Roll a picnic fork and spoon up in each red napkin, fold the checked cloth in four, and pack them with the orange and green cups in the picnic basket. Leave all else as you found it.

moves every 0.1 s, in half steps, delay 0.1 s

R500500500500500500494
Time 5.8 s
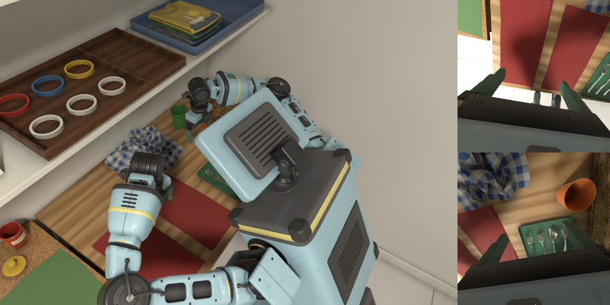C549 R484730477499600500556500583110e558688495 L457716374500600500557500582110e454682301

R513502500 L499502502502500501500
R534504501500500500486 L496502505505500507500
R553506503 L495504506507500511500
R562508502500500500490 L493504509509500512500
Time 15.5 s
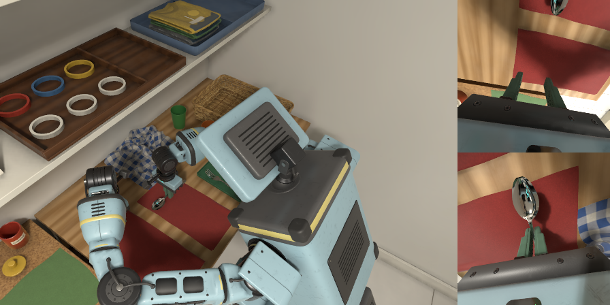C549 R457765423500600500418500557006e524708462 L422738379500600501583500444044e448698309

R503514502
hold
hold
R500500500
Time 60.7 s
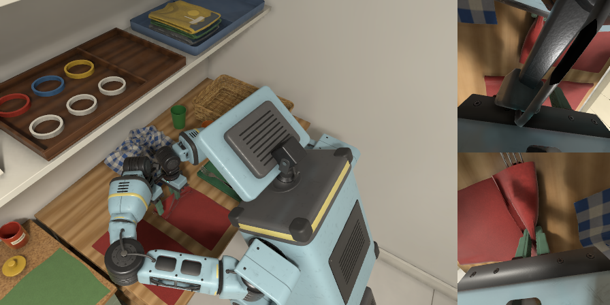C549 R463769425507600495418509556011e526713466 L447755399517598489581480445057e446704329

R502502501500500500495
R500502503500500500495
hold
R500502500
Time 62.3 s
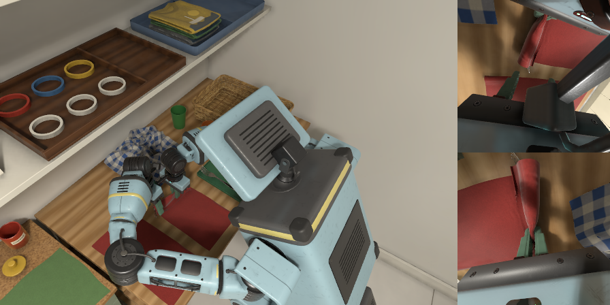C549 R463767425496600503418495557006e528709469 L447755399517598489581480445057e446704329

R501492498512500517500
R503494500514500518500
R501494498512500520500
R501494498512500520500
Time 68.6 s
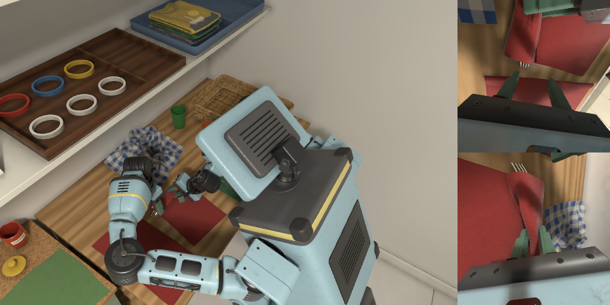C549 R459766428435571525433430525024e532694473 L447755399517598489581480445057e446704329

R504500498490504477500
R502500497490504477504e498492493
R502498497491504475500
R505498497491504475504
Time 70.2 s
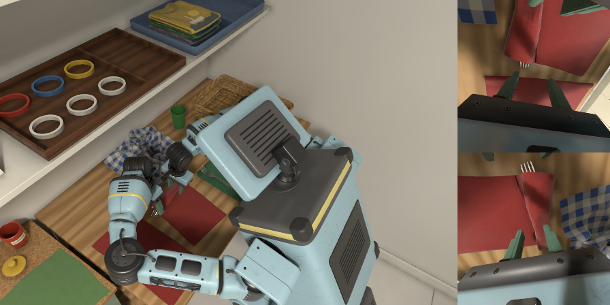C549 R463757426487599507414485548040e530692469 L447755399517598489581480445057e446704329

hold
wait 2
R518496496498504499500 L515500491500500503497
R537492491497508498500 L530498481503502505494
R550490485498508496500 L540498475505504507500
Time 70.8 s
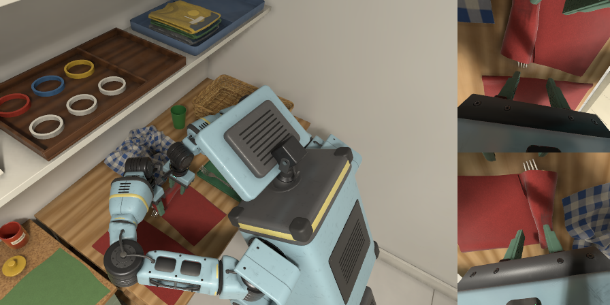C549 R466756425489599506415487550040e531692470 L450755398515598489581481445051e446704328

R556492480497510495500 L545498472505504509496
R558496477495512493500 L551500471507504511500
R561498477497512495500 L553500471508506509500
R565498472497510495500 L555500469507506508500
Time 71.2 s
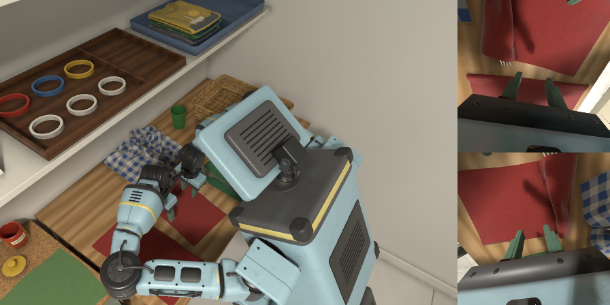C549 R477755421492600505418491557040e534690474 L458755393508599493580489442047e446704321

R563500471498510496500e512486507 L553502468507506508496
R562506470500508497500e509484502 L553508468505506507500e498498476
R559510470500506497500e504490498 L553510468505506507500
R555510472498506499500 L549510473505506507500
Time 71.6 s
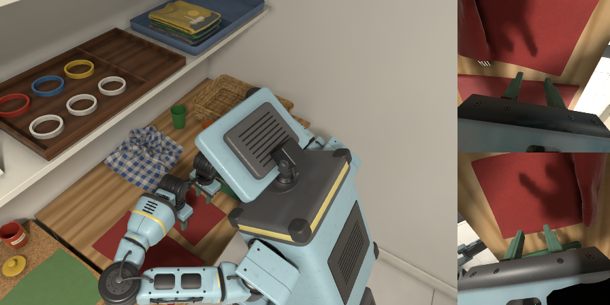C549 R491756415495600504422494563040e536687476 L470756386502600498578498438043e446704314

R551516474500504500500 L545516474503504505497
R543516475500504500500 L539516480503504502500
R534514479 L534514483503504502500
R520508488 L519508489
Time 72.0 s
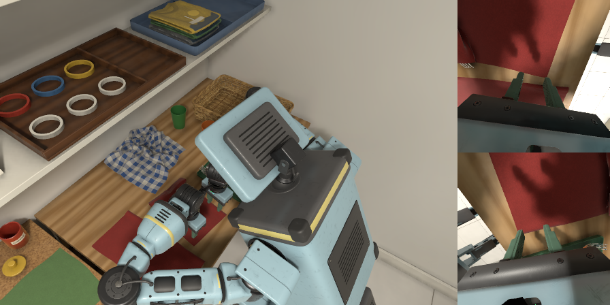C549 R503759408495600504425494566040e536686475 L481759380497600502575504434040e446704312

L505502497
L500500500500500500500
R500500500
R501502498 L500502500
R502506497 L501506498
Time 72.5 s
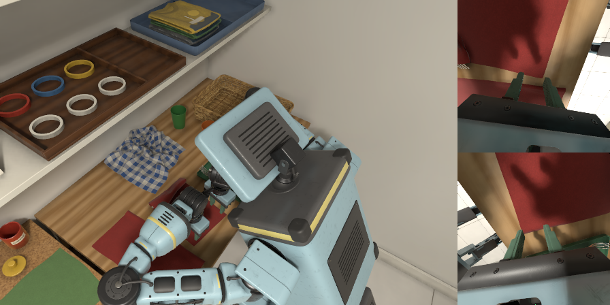C549 R505760407496600504425494566040e536687475 L483760379496600503575505434040e446705311

R505512497 L504512498
R507516495 L504516498
R508518493 L504518498
R509520492e493502492 L504520495
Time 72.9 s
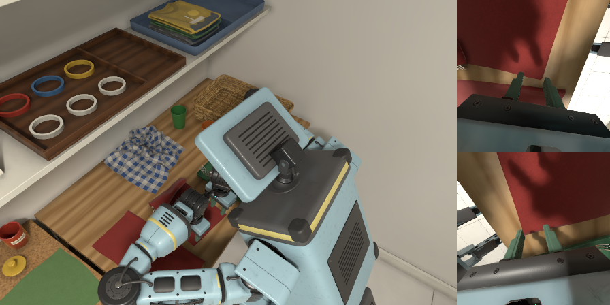C549 R506762407496600503425495566040e535688474 L484762379496600503575505434040e446706312

R509520492 L504520495
R509518492 L505520497
R508518493 L505520497
R507516495 L504518495
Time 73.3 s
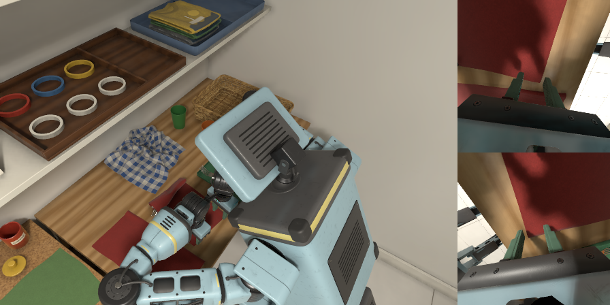C549 R508766405496600504425494566040e534689473 L485766378496600503575505434040e446709312

R507514495 L502514497
R505508497498500499500
R501502498
L500500500
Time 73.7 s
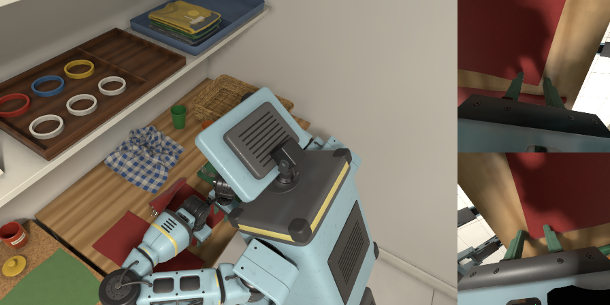C549 R509769404496600503425495566040e533691472 L485769377496600503575505434040e446711311

hold
R500500500
R500502500 L500502500
R500504500 L500504500
R500506500 L500506500
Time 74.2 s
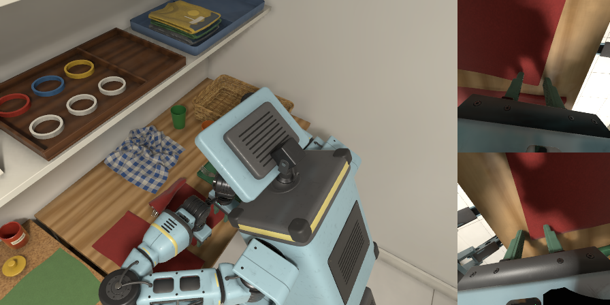C549 R509769404496600503425495566040e533691472 L485769377496600503575505434040e446711311

R500506500 L500506500
R500504500 L500506500
R499504502500500500495 L499506502502498501495
R498506503
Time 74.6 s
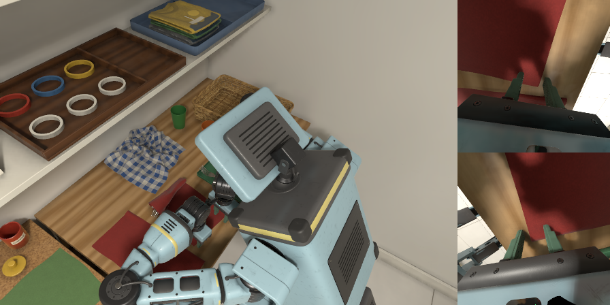C549 R509770404496600503425495566040e533691472 L485770377496600503575505434040e446711311

R496506505500500500495 L496504505502500501491
R493506505 L491504508
R491504508503500500494 L491504508500500500495
R491504508 L491504508
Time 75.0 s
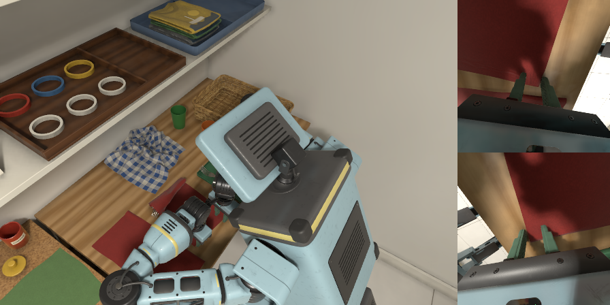C549 R509771404497600503425496566030e533692472 L485770377496600503575505434031e446711311

R495506506500502500495 L493504505502500501495
R493506505 L496504505
R496504505500500500496 L498504503500500500495
R495506506 L495506503
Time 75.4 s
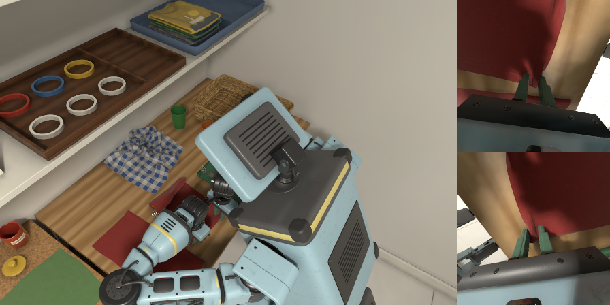C549 R507771405496600503425495566019e533692473 L484770379496600503575506434020e446711312

R495506506500500500495 L495504503500498500495
R495504506 L493504505
R496506505500500500497 L495506503498500499497
R496506505 L495504503
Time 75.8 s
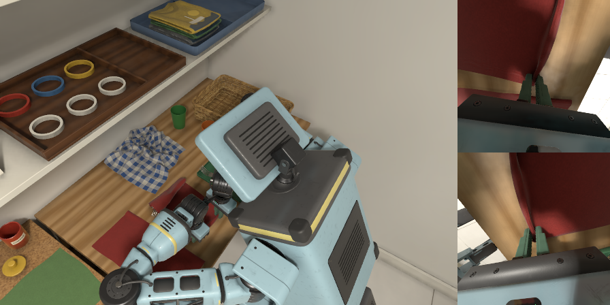C549 R506771406496600503425495566010e533692473 L483770379495600503576506435010e446711312

R495506506 L495504503
R493506505 L495506503
R495506506 L496506505
hold
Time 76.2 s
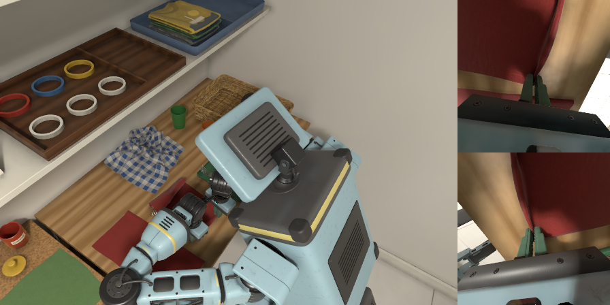C549 R505771407496600503425495566006e533692474 L482770380496600503575505435006e446711313

R498506503501500498495 L498504503
hold
hold
hold
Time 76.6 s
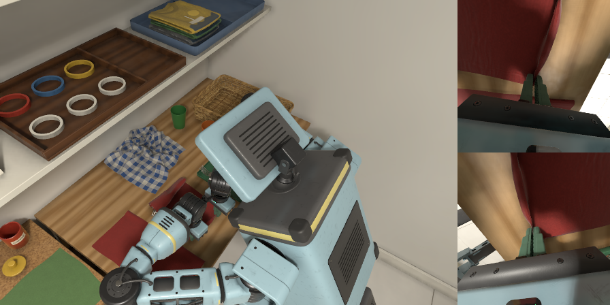C549 R505771407496600503425495566002e533692474 L482770381496600503575505435006e446711313

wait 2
R499496502 L497494500
R498484503 L497484500503500500500
R495476503 L496476502
R495472503 L498472503
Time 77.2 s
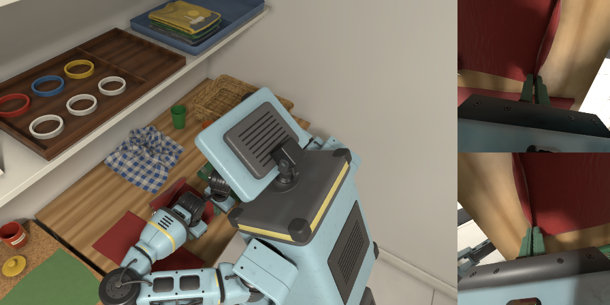C549 R505768407497600503425495566002e534692474 L481768381496600504575506435006e446711312

R493470505 L493470505
R491470508 L492470507
R487470510500498500500 L489472507498500499490
R485470513 L486472512498498499500
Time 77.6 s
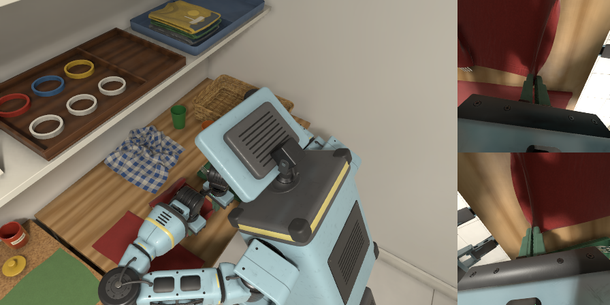C549 R503762409497600503425495566002e535689475 L480761382496600504575506435006e446707312

R480472515498498499500 L480472515
R477474520 L478472518
R473476522498498499500 L477474520498498499500
R473476522e508490503 L477478520
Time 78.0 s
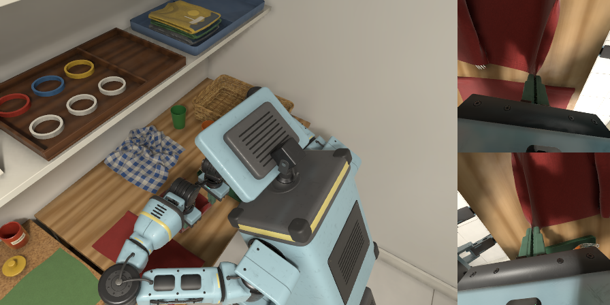C549 R498755412497600502424496565002e537687477 L475755385497600503576504435002e446705313

R474478520500498500500 L474480520500498500500
R474480520498498499500 L475482519498498499500e500486510
R474484520 L478484518498498499500
R477488520498498499500 L478486518498498499500
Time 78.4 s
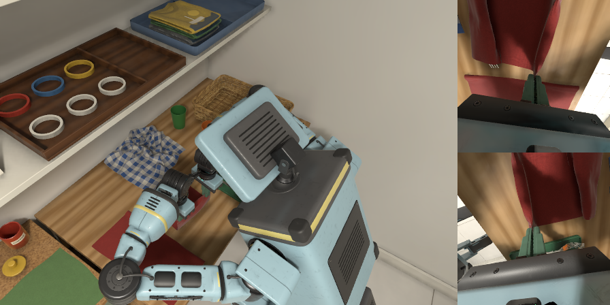C549 R493750417498600501423498563002e539686478 L470751389498600502577503437002e446702316

R478490518498498499500 L478488518500498497500
R478490518 L479488517
R480492515500500497500 L480492515498498499500
R483494512 L485494513
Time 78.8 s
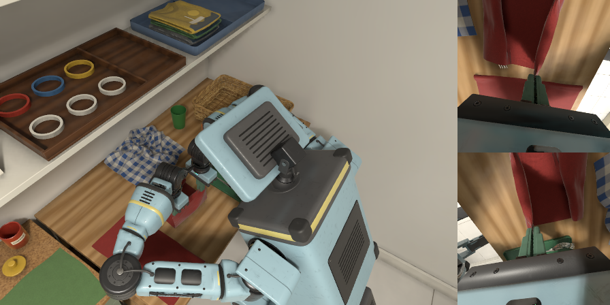C549 R488748421499600501422499563002e539687479 L466748393500600501578501437002e446701319

R489496507498498499500 L491496508
hold
hold
hold
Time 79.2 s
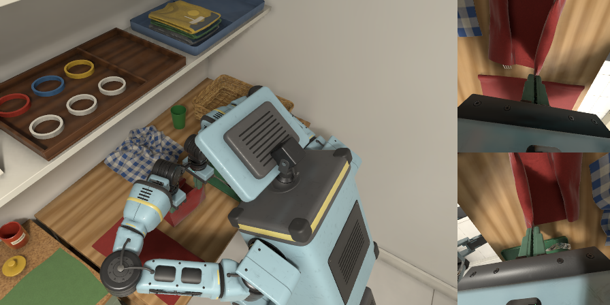C549 R486747422500600500422500562002e539687478 L464747395500600501578500438002e446701321

R492498507 L491498505
R483496512 L483496512498500499500
R478496516 L479496517
R475494519498498499500 L478496518498498499500
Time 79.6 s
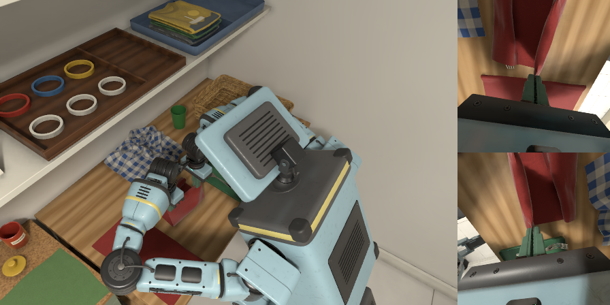C549 R484747424500600500422500562002e539688478 L461747396500600500578500438002e446701322

R474494520 L475496519
R471496521 L474496520500498500500
R470498522501498498500e495498491 L473498522500498500500
R470498522 L471498521498498499500e500494520
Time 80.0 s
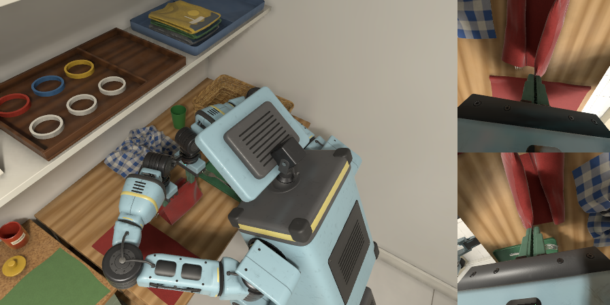C549 R478746429501600499421501561002e537689478 L456746401501600499579499439002e446701325

R467498523498498499500 L470498522e501494521
R467500525 L470498525500498500500e502498524
R466502527498498499500 L467502525e502500524
R465502526500498500500 L466500524500498500500e503498525
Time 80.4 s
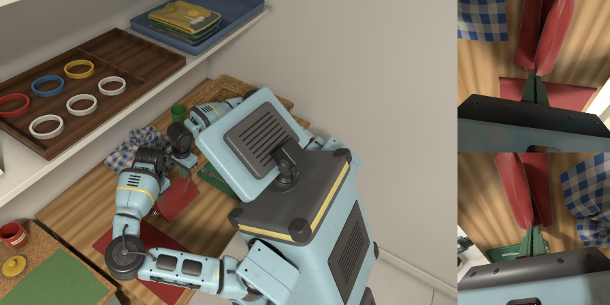C549 R470745434502600498420503560002e535690475 L449746406502600498580497440002e446701330

R465506526502498501500 L467504525500498500500e503500525
R463508527 L467510525502498501500
R465512526502498501500 L467514525503498502500
R466516527502498504500 L467516525
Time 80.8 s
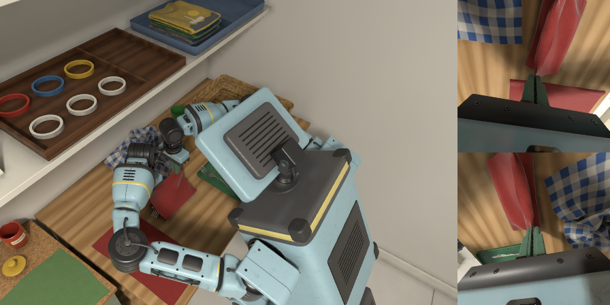C549 R462747440502600499419502559002e532692472 L442747411502600499581498441002e447701336

R467520525502498504500 L467518525500496503500
R466520527502498501500 L470520525500496503500
R466520524502496501500 L472520523502498504500
R466518524 L469518524
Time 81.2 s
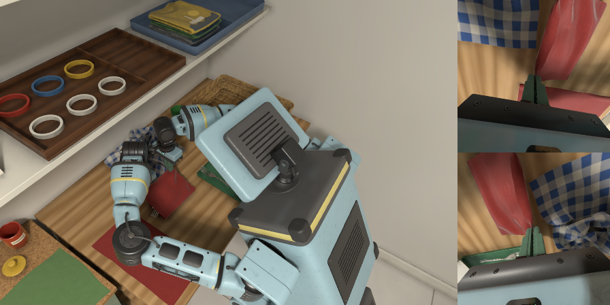C549 R455751446501600500418501558002e529697469 L435751417501600499582499443002e448703342

R469518524503500505500 L470518522503498502500
R470516522505500507500 L473518522503500505500
R471516521503500505500 L474518520505500507500
R472516519503500505500 L475516519505500507500e503502515
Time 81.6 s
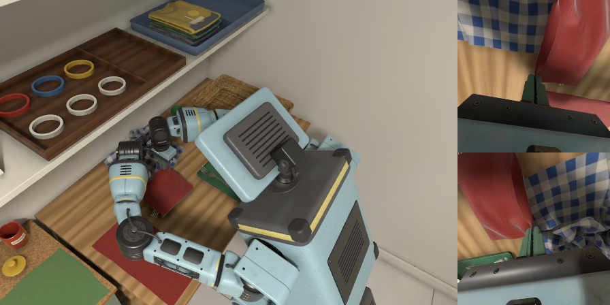C549 R448754451498600502418497557002e526700464 L428755422498600502582503443002e449705346

R474514517503500505500 L476516517503500505500e505500514
R475512519503500505500 L478514516503500505500
R478514516502500504500 L480516515
R482512514502500504500 L483514512502500504500
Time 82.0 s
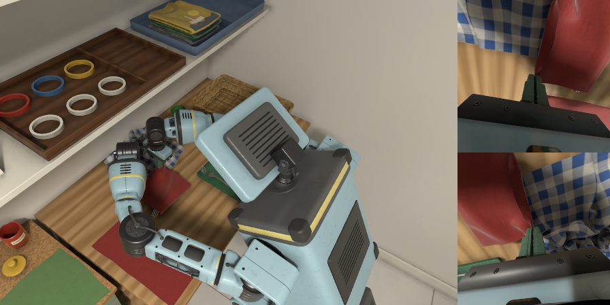C549 R443757455494600504418493557002e523704459 L423758425494600504582507443002e449706350

R489506507 L489508507
hold
hold
hold
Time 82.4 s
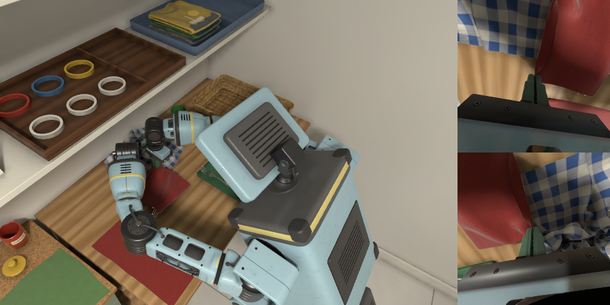C549 R441759456493600505418491557002e522706456 L421760427493600505582509443002e450708352

R502502501500500500510 L500506500500500500510
R503504500 L503510500
R502506497 L503512500501498498500
R502506497500500500506 L501510498501498498506
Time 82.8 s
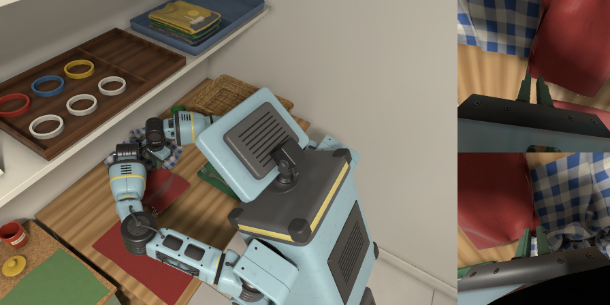C549 R441759456493600505418491557012e522706457 L422761427493600505582509443012e450708351

R503506500 L501510498
R503504500 L503510500
hold
L500502500
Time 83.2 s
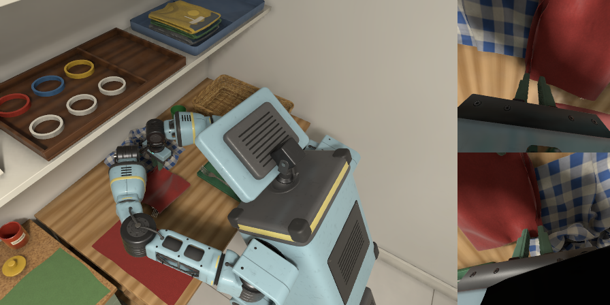C549 R442760456493600505418491557018e522706458 L422763427493600505582508444018e450709351

hold
hold
hold
R501488498498498499508 L504484498498500499508
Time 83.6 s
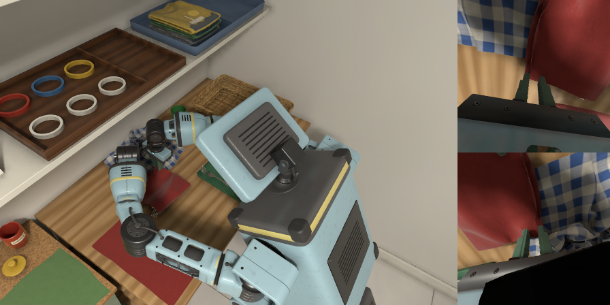C549 R442760456493600505418491557018e523706458 L422764427493600505582508444018e450710351

R504474495497498498518 L508468496498500499518
R509466492498500496500e499478494 L512460494498500499500
R513470490498500496513e502476501 L516464490497500498513
R515482487498500496500 L520478488495500496500
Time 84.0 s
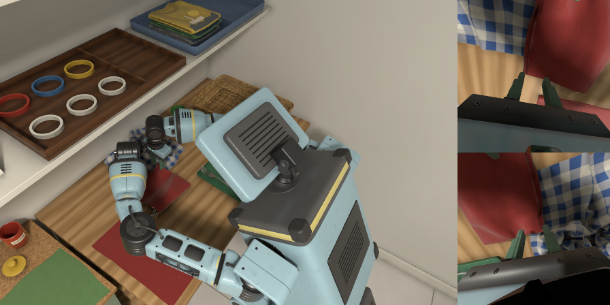C549 R443755455495600504418493556043e523703458 L424757426494600504582507444043e450707350

R521492486497500498514 L524492486498500496514
R526498480497500498500 L529498482498500496500
R533500477498500496513 L536500477497500498513
R537502473 L540502475497500498500e493494469
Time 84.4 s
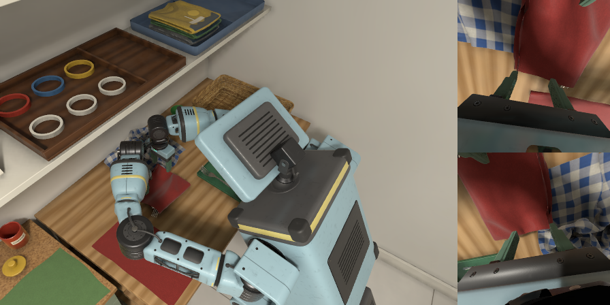C549 R448753451497600502418497556070e525700462 L430755422497600502583504444070e449705347

R541504471497500498512 L542502472498500496512
R543506470497500498500 L544500473
R543506470498500496508 L544502473498500496508
R541506471e517486521 L541502474e495502486
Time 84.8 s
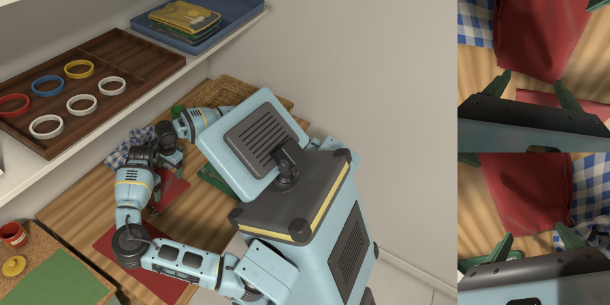C549 R457755444499600500417499556095e529699470 L440755416498600501583502444095e447705340

R534506476e515486517 L534502476e496500479
R520504488e508494509 L521502486e498494486
R508504496 Le500496497
hold
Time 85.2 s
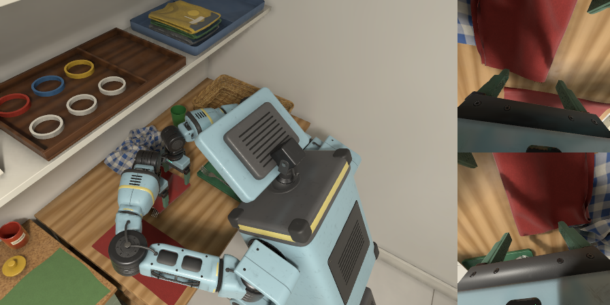C549 R463756440500600500417500556096e532697474 L446756412499600500583501444096e446705336

hold
R500508500 L500508500
R500516500498500499497 L502518501498500499497
R502524501 L502526501
